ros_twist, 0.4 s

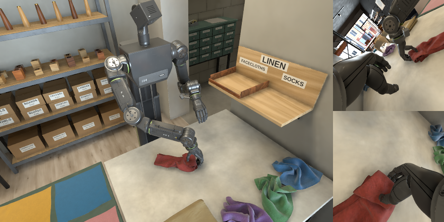R 529 -2 24, -15 -33 -93, 38 85 -37, 41, tips 13 14 104, 18 67 105, 3 69 105, -10 66 102, -23 67 92. L 402 135 171, 25 0 -97, -91 34 -24, 44, tips 12 -11 104, 18 -67 105, 4 -68 105, -11 -68 102, -23 -70 91. Base. Camera 1139 -428 907, -73 35 -58, 48 87 -8

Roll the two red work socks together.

right_twist: {linear: {x: -0.007, y: -0.013, z: -0.003}, angular: {x: 0.00, y: 0.00, z: 0.00}}
right_gripper: {position: 0.018}
right_thumb: {thumb_x: 0.000, thumb_y: 0.021, thumb_z: -0.004}
right_index: {index_x: 0.000, index_y: -0.019, index_z: -0.002}
right_middle: {middle_x: 0.000, middle_y: -0.017, middle_z: -0.002}
right_ring: {ring_x: 0.000, ring_y: -0.015, ring_z: 0.000}
right_little: {little_x: 0.001, little_y: -0.014, little_z: -0.001}
left_twist: {linear: {x: 0.000, y: 0.000, z: 0.000}, angular: {x: 0.00, y: 0.00, z: 0.00}}
left_gripper: {position: 0.044}
left_thumb: {thumb_x: 0.000, thumb_y: 0.000, thumb_z: 0.000}
left_index: {index_x: 0.000, index_y: 0.000, index_z: 0.000}
left_middle: {middle_x: 0.000, middle_y: 0.000, middle_z: 0.000}
left_ring: {ring_x: 0.000, ring_y: 0.000, ring_z: 0.000}
left_little: {little_x: 0.000, little_y: 0.000, little_z: 0.000}
cmd_vel: {linear: {x: 0.000, y: 0.000}, angular: {z: 0.000}}
